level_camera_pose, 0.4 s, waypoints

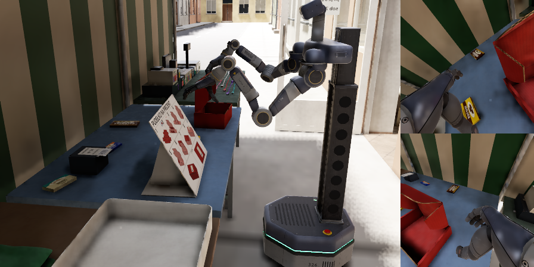R 90 371 2259, -1 85 -53, -100 0 2, 63, tips 15 8 124, 21 85 125, 4 85 125, -13 86 122, -28 88 109. L -1 421 1789, -11 99 7, 98 12 -13, 96, tips 15 32 110, 21 -126 110, 4 -127 111, -13 -127 108, -30 -122 87. Base. Camera 1398, 0 31 95, 100 1 0
R523593815499585447400500502063t500500500i500500500m500500500r500500500l500500500 L500605697489599507598512487096t500500500i500500500m500500500r500500500l500500500 B500500500

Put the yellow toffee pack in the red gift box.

Ri500501499 L484634678500600495600500498096m500501500
